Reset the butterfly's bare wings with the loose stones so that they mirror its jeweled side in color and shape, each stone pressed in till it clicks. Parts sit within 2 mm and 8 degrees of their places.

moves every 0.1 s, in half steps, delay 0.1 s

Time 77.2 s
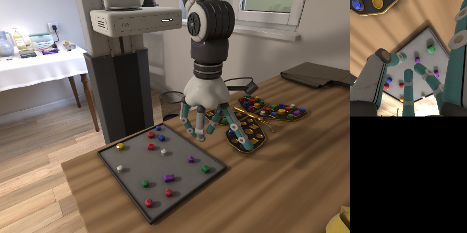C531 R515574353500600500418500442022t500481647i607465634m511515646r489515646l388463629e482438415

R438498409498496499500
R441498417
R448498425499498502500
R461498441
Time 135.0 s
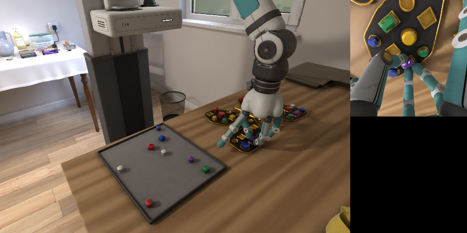C531 R555589369500600500561500421014t500484647i609465633m508512646r492512646l395466636e505454421

Rt500498500r498502500
Rt500497500i501500499m502502500r498502500
Rt500498500i502499498m502502500r498502500l496498496
Ri503499497l494498495
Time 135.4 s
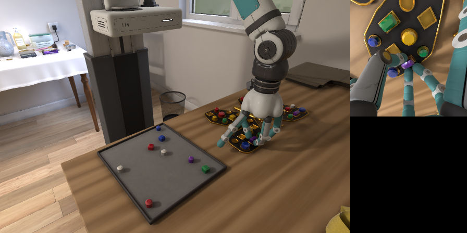C531 R555589369500600500561500421018t500482647i608465633m509514646r490514646l394466636e505454421

Ri503499497l494498495
R498492499l496499496
R497480501i502499498
R497474503t500504500m499498500r502498500l499500499
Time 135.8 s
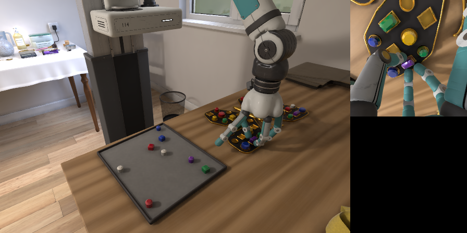C531 R555589369500600500561500421021t500481647i611464630m511515646r489515646l388464630e504454421

R497476503t500505500m498496500r503496500
R495486502t500505500
Rt500505500m497496500r503496500
R497500501t500505500m497496500r503496500
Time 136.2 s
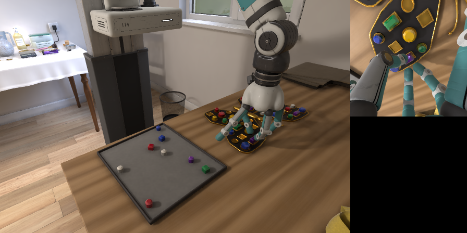C531 R555584369500600500561500421014t500485647i612463629m509512646r491513647l390464632e503451422

Rt500505500m497496500r503496500
R497500501t500506500m497496500r503496500
R497500501t500506500m496496500r503495500
R497502501m495495502r505494502
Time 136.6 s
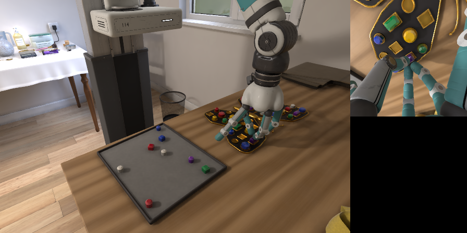C531 R555585369500600500561500421005t500491647i612463629m507509647r493509647l389464631e504451422

R498506499t500502499m495495501
R498510499t500510495i498501502m493492494r507492494l499500499
R497516501t500511494i495502504m492491491r508491491l501500501
R494524504t500506497i494502505m495497495r505496495l505501504
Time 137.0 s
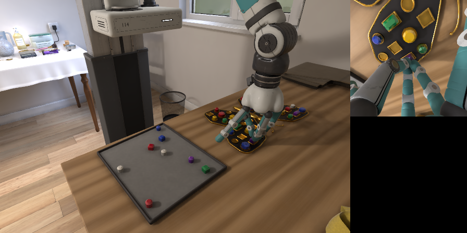C531 R555586369500600500561500421000t500494647i612463629m506505650r494505651l389464631e504452422

R494526504t500507496i494502505m493494494r507493494l503501503
R495528502t500506497l501500501
hold
Rl499500499
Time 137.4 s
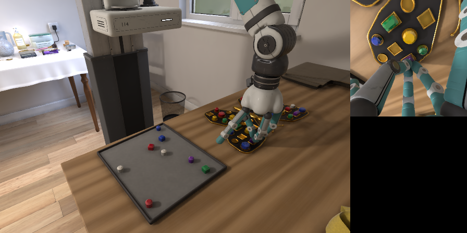C531 R555587369500600500561500421000t500497646i606466635m507508649r493508650l393465634e504453422

hold
Ri501500499l499500499
R497514501t500503498i502499499m494493495r506493495l496499497
R497492501t500496499i504499497m498499496r502498496l496499497
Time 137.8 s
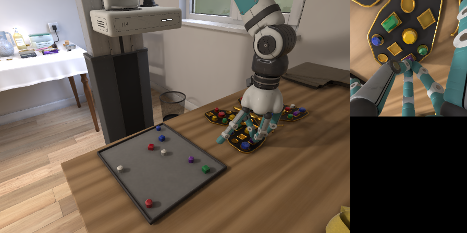C531 R555586369500600500561500421000t500497646i605466636m507508649r493508650l394466635e504453422

R486470496t500486502i506498495m503505497r496507499l496499497
R469454491500498500500t500484502i505498495m504507498r495508498l496498496
R446452483498496499500t500488501i504499496m504507500
R427458472500496500500r498504499l497499497
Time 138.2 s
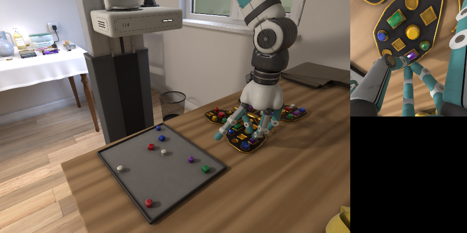C531 R552582368500600500561500421012t500486647i609465633m508511646r491512648l390465632e502448422

R415466465500496500500i504499496
R409480460500496500500i504499496
R406490461500496500500i504499496
R406496461500496500500
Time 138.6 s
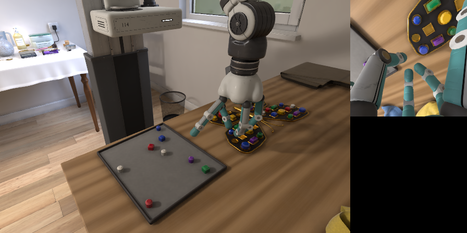C531 R535575361500600500564500423021t500481647i609465633m511515647r489515647l387463629e492440420

R411498463500494500500i504498496
R419498466499494502500i504498496
R432498472499496502500
R448498479i504499496
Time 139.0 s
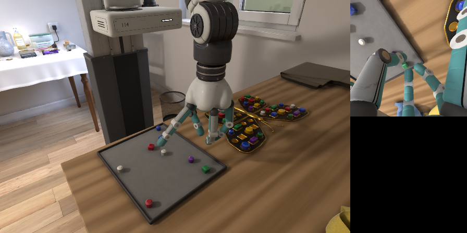C531 R516574353500600500567500426021t500481647i610464632m511515647r489515647l387463629e482438415

R468498488500498500500
R486498496
hold
hold
